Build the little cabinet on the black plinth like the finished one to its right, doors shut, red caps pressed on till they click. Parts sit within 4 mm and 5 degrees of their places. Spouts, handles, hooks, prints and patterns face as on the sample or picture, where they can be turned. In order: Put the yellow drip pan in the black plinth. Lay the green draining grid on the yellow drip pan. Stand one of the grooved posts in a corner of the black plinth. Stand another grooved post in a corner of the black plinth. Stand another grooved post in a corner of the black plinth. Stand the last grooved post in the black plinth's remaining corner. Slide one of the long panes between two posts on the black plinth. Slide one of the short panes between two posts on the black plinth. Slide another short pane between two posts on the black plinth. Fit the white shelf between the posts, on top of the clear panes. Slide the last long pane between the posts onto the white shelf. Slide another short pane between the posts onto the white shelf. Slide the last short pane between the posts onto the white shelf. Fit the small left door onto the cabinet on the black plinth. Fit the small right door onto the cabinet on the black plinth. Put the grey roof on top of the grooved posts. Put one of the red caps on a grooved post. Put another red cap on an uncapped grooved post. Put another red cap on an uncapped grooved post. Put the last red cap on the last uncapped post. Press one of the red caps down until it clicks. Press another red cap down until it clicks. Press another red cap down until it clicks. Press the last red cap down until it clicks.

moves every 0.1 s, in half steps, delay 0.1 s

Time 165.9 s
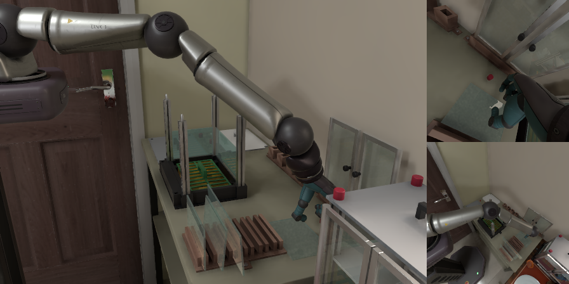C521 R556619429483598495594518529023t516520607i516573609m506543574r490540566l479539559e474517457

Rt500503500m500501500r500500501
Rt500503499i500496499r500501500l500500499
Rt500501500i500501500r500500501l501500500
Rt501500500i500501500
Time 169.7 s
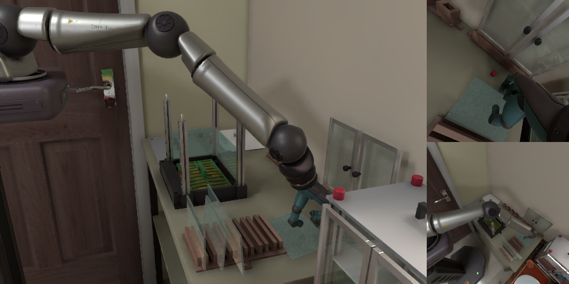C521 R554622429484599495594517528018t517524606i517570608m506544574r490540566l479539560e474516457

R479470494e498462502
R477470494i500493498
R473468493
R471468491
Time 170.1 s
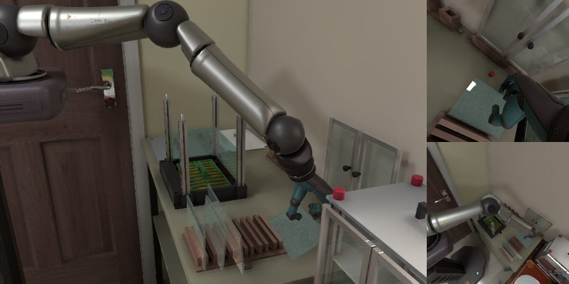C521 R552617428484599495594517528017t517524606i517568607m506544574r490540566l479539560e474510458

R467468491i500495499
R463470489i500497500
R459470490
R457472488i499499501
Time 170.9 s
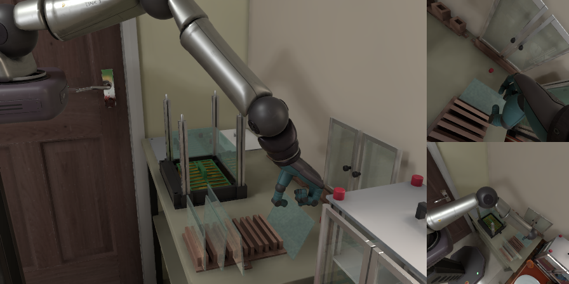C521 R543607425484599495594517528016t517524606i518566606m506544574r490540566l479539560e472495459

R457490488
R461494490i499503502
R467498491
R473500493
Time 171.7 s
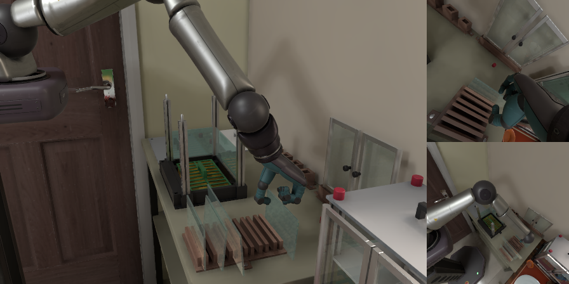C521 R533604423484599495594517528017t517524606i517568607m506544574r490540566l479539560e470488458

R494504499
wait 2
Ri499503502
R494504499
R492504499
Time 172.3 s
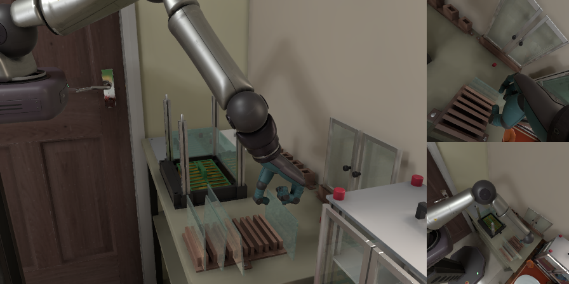C521 R533604423484599495594517528018t517524606i517569608m506544574r490540566l479539560e470488458

R492504497
R492504497
hold
R492504497
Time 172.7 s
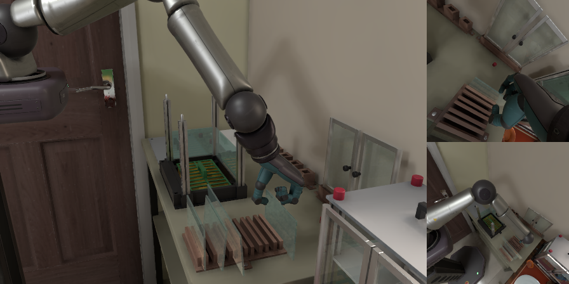C521 R532604422484599495594517528018t517524606i517569608m506544574r490540566l479539560e470488458

hold
R492504497
R492504497i499504502
hold
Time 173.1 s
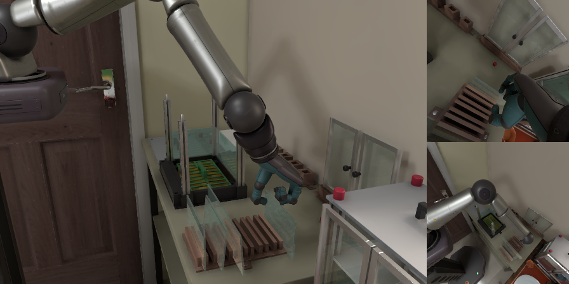C521 R532604422484599495594517528018t517524606i517569608m506544574r490540566l479539560e470487458

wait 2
R496504498
R496502498
R496500498
R496498498i499502502
R496496498
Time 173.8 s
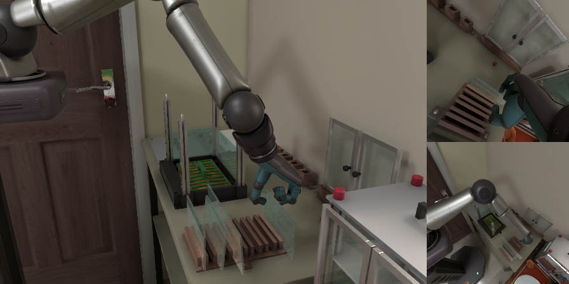C521 R531604422484599495594517528018t517524606i517571608m506544574r490540566l479539560e470487458

R496492498i499501501
R498488498
R498478500
R498468500i500498499
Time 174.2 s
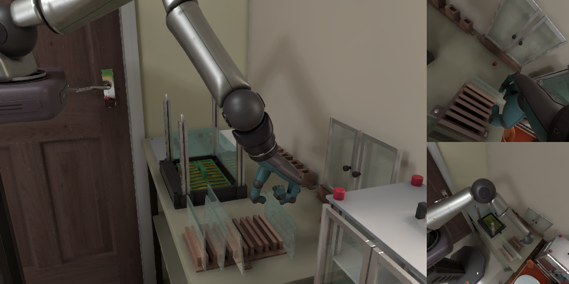C521 R531603422483598495594518528019t517524606i516572609m506544574r490540566l479539560e470486458

R498458500
R498450500
R498452500i500499499e487468507
R496460500
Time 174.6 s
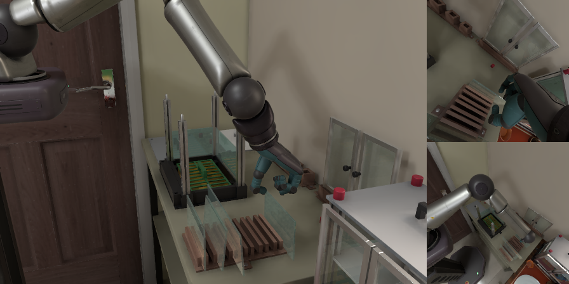C521 R531597422483598495594518528018t517524606i517570608m506544574r490540566l479539560e468483460

R498474500
R498486500
hold
hold
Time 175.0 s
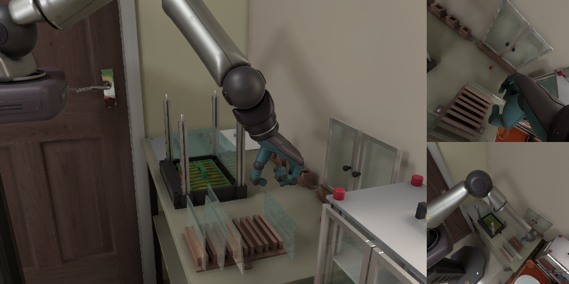C521 R531593422483598495594518528018t517524606i517570608m506544574r490540566l479539560e467479460

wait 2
Rt500498504i500504506m500500504r500500501
Rt500489514i500515515m499503521r500499514l500499504
Rt500478517i501527516m498524542r498511539l500501525
Rt499470511i503529508m498548542r496545552l497523545
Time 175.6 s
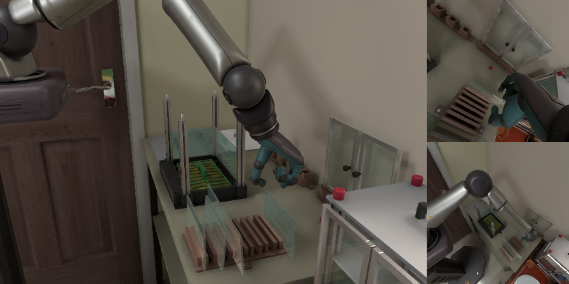C521 R531592422483598495594518528025t518520613i516576616m506543582r490539570l479538561e467479460

Rt499477503i503517501m499556526r496560538l492558538
Rt498488499i503505499r500548514l493556517
Rt498495499i502502500m500518501r501525500l497536497
Rm500506499r501512498l500516494
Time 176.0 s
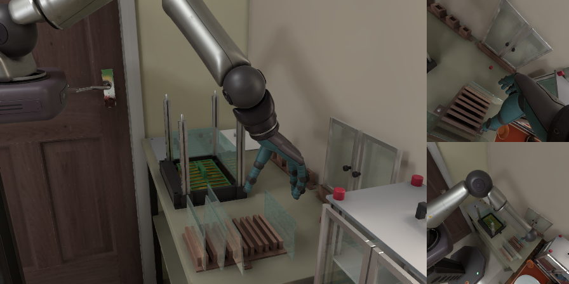C521 R531592422483598495594518528096t516490624i520604625m504601626r487595623l472588609e467479460

Rl500508496
hold
Rt500505501i500492501m500494500r500494500l500495503
R498494500502500496500t500511501i500484501m500488500r500488500l500491505
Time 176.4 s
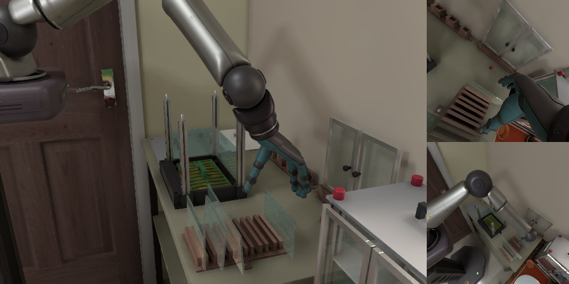C521 R531592422483598495594518528096t515488623i521606624m504607625r487607622l472603603e467479460

R502490502501500492500t500515501i500486501m500488500r500488500l500491504
R507496505504500484500t500512500i500488500m500488500r500488500l500490504
R513510509508500475500t500511500i500488500m500488500r500488500l500487502
R515522511509500469500t500512500i500489500m500488500r500488500l500489500
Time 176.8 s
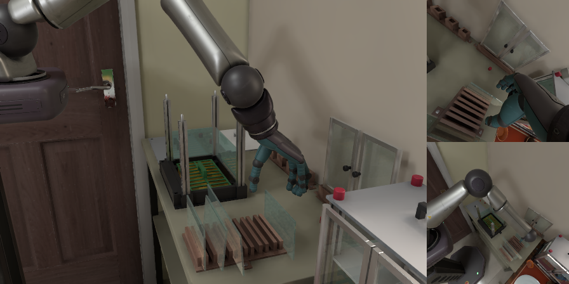C521 R532592422487599496595514528072t515503624i521588626m504592625r488592622l473590609e466478459

R515530509509500467500t500512500i500488500m500488500r500488500l500491499
R509528507507500471500t500511500i500488500m500488500r500488500l500491499
R504524504506500479500t500510500i500487500m500488500r500488500l500488500
R500516500503500488500t500509500i500492500m500488500r500488500l500488500
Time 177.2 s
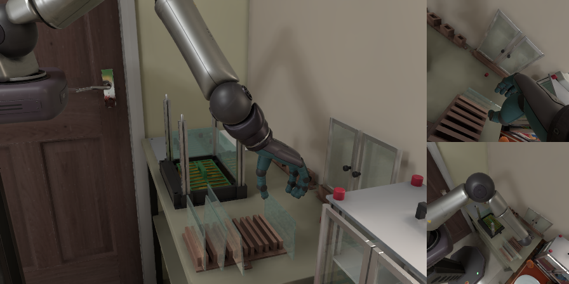C521 R535596424503600501596497529042t515517624i521572626m504576625r488576622l472576609e466478451

Rt500510500i500494500m500489500r500495500l500495500
Rt500506500m500495500r500494500l500497500
Rt500505500i500498500m500497500
Rt500502499i500498499
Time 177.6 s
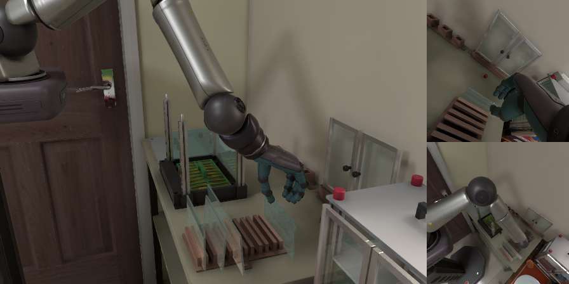C521 R535598424508600502595492529020t515528625i521563626m504563625r488566622l472566609e466479449

Rt501507498i500495499m500497499
R498506502t500502500i501500500m500499500
R500520502502500500500i500501500
R500536504
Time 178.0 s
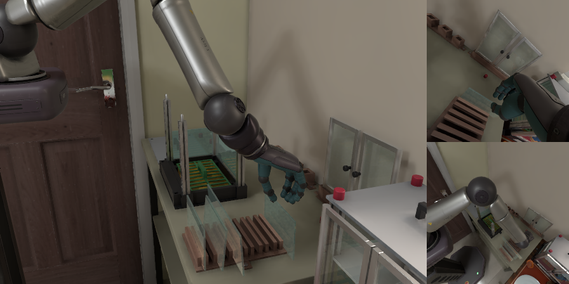C521 R535598424508600502595491529012t515534623i521559625m504561625r488562622l472564609e466480449

R500544502t500499500i500501500
R498540502
R498524502
hold
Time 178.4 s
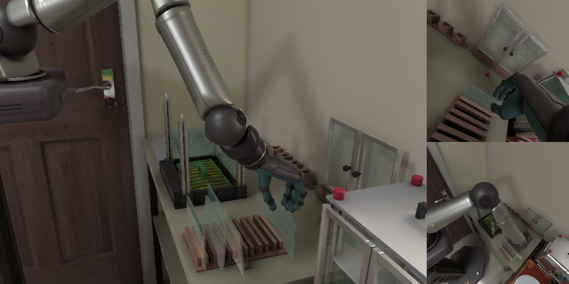C521 R536604425508600503595491529015t515532624i521562625m504561625r488562622l472564609e468484448

hold
hold
Rt500507500i500496500m500495500r500495500l500505500
Rt501509500
Ri500496500m500495500r500495500
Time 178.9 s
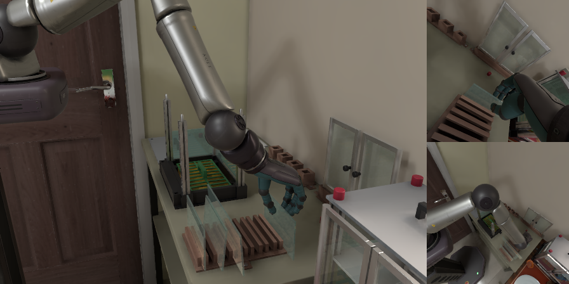C521 R536606425508600503595491529012t515533624i521561625m504560625r488561622l472566609e468485447

Ri500496500m500498500
Rt500502500i500496500
Rt500504499m500498499
Rt500506498i499497500
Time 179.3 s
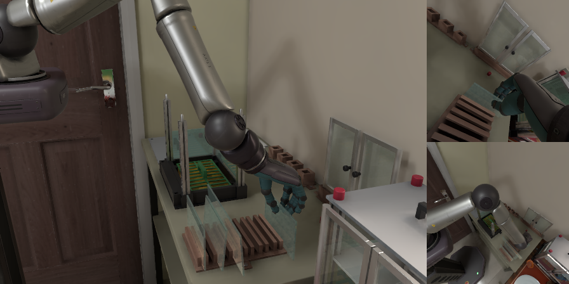C521 R536606425508600503595491529002t516539625i521556626m504556626r488557622l472569609e468485447

Ri499496499m500497498
Rt499506498i499495499
Ri500494498
Rm501497499
Rt499506498i501497499
hold
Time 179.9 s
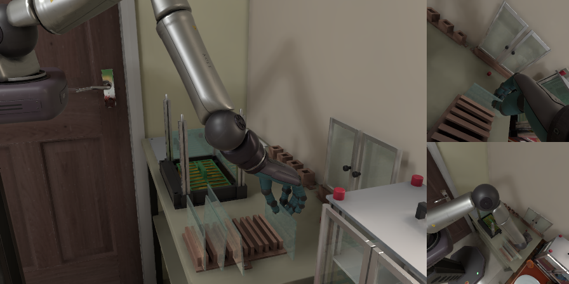C521 R536606425508600503595491529000t515540624i521554626m504555625r488556622l472569609e468485447

hold
R498486500
R498472500
R498446500
R498424500
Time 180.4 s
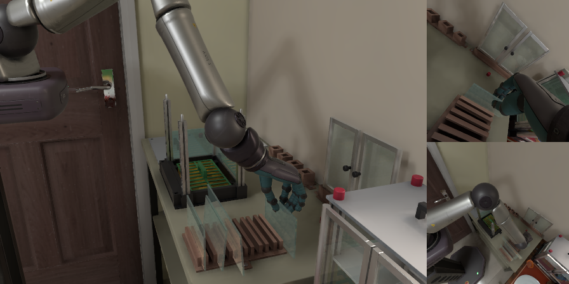C521 R536604425508600503595491529000t515540624i522555626m505555625r488556622l472569609e468484448

R498396500
R496378500
R496372502500496500500
R490380505500492500500
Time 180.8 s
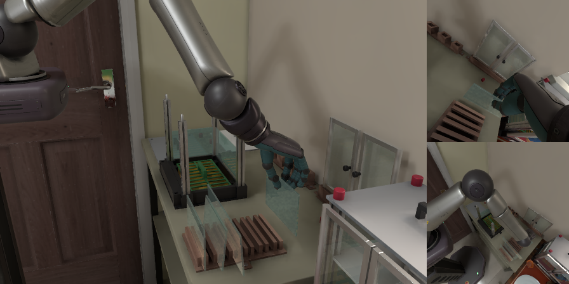C521 R536588425509600503595491529000t515540624i522555626m505555625r488556622l472569609e464474450

R483396516500482500500
R476410524498470498500
R467426537496460498500
R460438542496452498500
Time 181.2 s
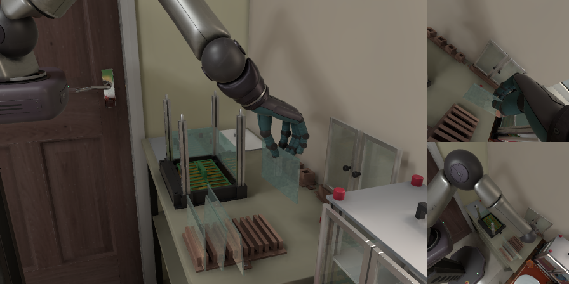C521 R533572427509600503592491539000t515540624i522555626m505555625r488556622l472569609e457463453

R456446546496450498500
R454450549496450498500
R455450551498450496500
R453452551498450496500
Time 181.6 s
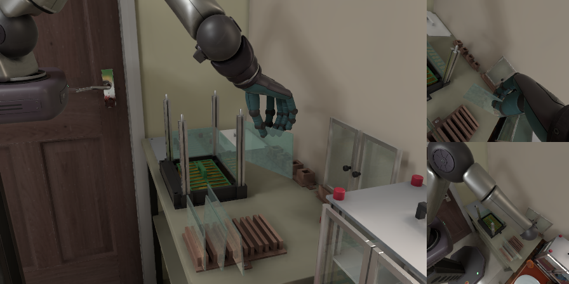C521 R527563434509600503578491562000t515540624i522555626m505555625r488556622l472569609e453457455

R455452551498448496500
R452452549498448498500
R454452549498448498500
R454450549498450496500
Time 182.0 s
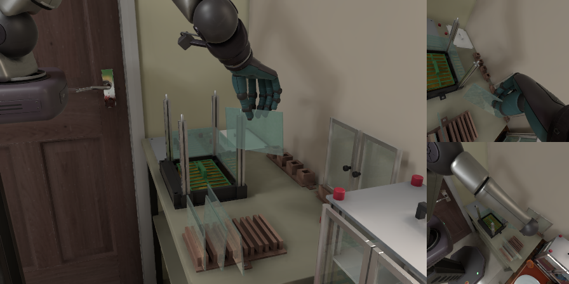C521 R520556442511599504558491581000t515540624i522555626m505555625r488556622l472569609e448452457

R454450549498450496500
R453450551498450496500
R452452549500450496500
R454452549500450496500
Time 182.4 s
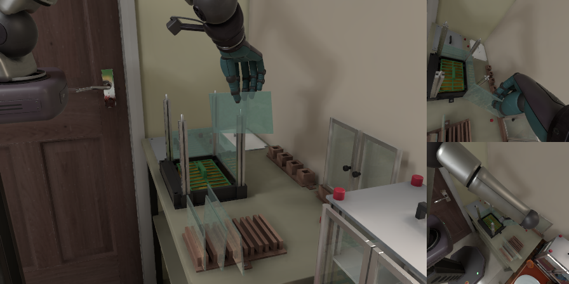C521 R513548450511599505533491594000t515540624i522555626m505555625r488556622l472569609e443447459

R454452549500450496500
R454452549500448496500
R454452549500448496500
R454452549500450496500
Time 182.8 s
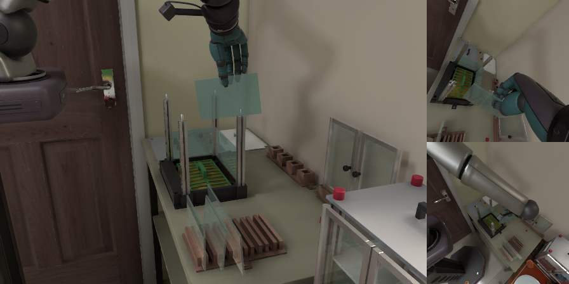C521 R506541458512599508506491599000t515540624i522555626m505555625r488556622l472569609e438444461

R454454547502452496500
R456458546502456496500
R460478542502462498500
R465500535500472498500e488492503
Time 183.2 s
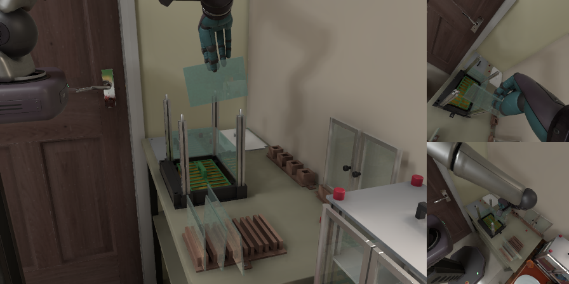C521 R499534466512599512479491597000t515540624i522555626m505555625r488556622l472569609e434440463

R476522524500482500500
R485530513
R492524505
R496514500
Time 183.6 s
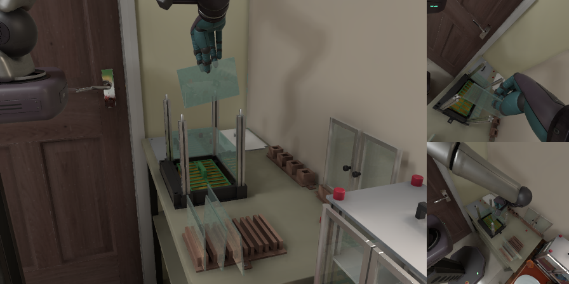C521 R496537470511599513470491595000t515540624i522555626m505555625r488556622l472569609e433440464

hold
hold
hold
R500504500
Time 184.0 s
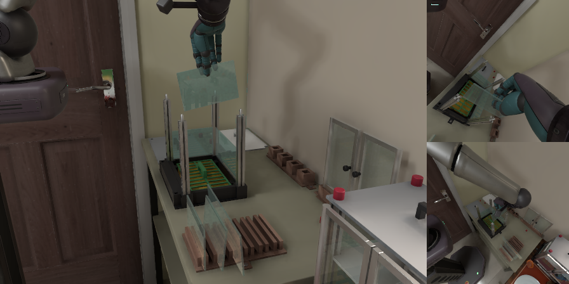C521 R495538470511599513470491595000t515540624i522555626m505555625r488556622l472569609e433440464

R502510500500500502500
R502518500
R500522500
R500522500
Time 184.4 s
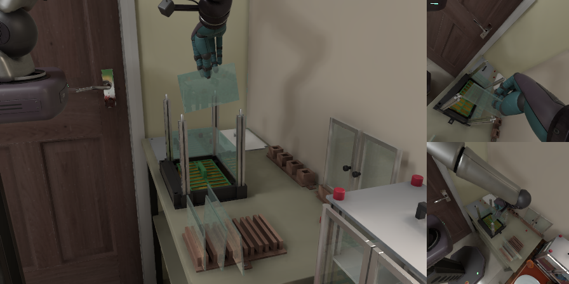C521 R496540470510599513470491595000t515540624i522555626m505555625r488556622l472569609e435441464

R498518500
R498512498
hold
R498502498
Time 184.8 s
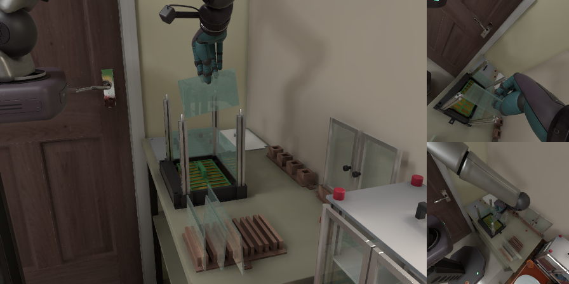C521 R496543470510599513470491595000t515540624i522555626m505555625r488556622l472569609e436442464

hold
hold
R498500500498502500500
R498502500
R498504500
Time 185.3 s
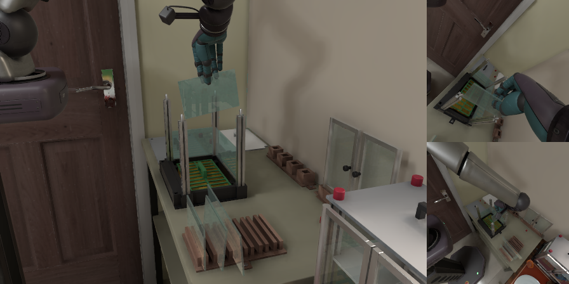C521 R496543470510599512470491595000t515540624i522555626m505555625r488556622l472569609e437442464

R498508498
R498510498
R498512498
hold
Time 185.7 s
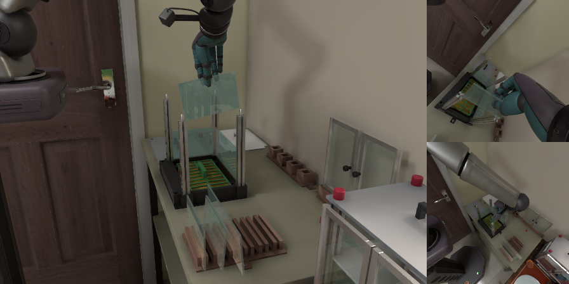C521 R496544470510599512470492595000t515540624i522555626m505555625r488556622l472569609e437443464

hold
hold
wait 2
R498502500498500502500
R500504500498500504500
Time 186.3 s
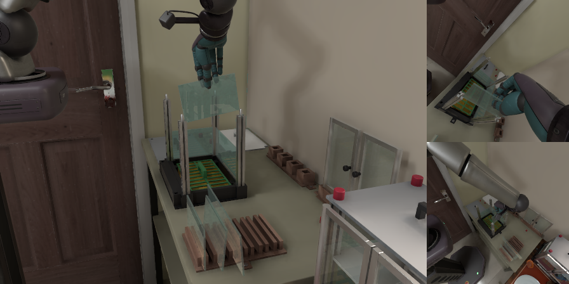C521 R496545470510599512470492595000t515540624i522555626m505555625r488556622l472569609e438443464

R506510501497500510500
R510512503495500515500
R515516505494500519500
R517518506494500521500
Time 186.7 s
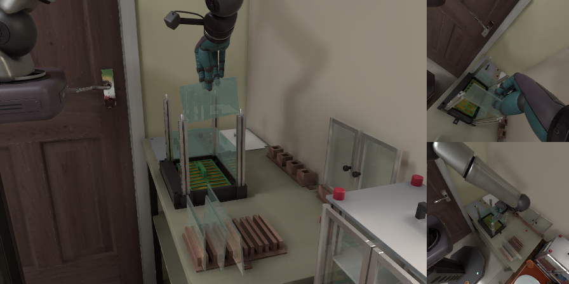C521 R497547470504599510471492595000t515540624i522555626m505555625r488556622l472569609e440445464

R513514505496500516500
R506508501
hold
hold
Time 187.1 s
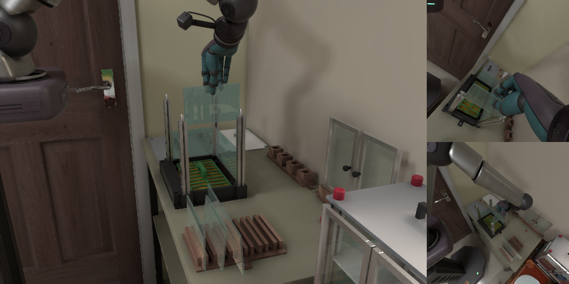C521 R499549471496600507472492596000t515540624i522555626m505555625r488556622l472569609e445449466

hold
hold
hold
hold
R498498498
